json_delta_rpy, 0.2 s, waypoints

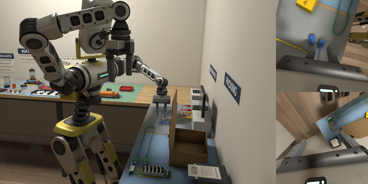R 369 -284 428, 0 0 -100, 0 100 0, 110. L 296 345 55, 15 -41 -90, -94 -34 0, 34. Base. Camera 777 -997 596, -42 87 -27, 90 43 1

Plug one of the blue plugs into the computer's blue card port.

{"right": {"position": {"x": 0.2, "y": 0.0, "z": -0.1}}, "left": {"position": {"x": 2.3, "y": -4.4, "z": -20.1}, "rotation": {"roll": 0.0, "pitch": 0.0, "yaw": 0.1}}}
